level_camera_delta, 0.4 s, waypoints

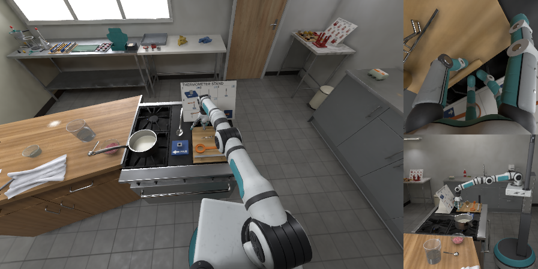R 24 852 741, 3 100 0, 5 0 100, 27, tips 0 -22 146, 98 -32 140, 12 17 145, -11 18 146, -87 -28 145. Base. Head 8 52. Camera 908, 0 79 61, 100 0 0

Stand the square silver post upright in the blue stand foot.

R500486498500500500513t500494501i514496490m504507500r494505500l475492486 B500499500 E499500
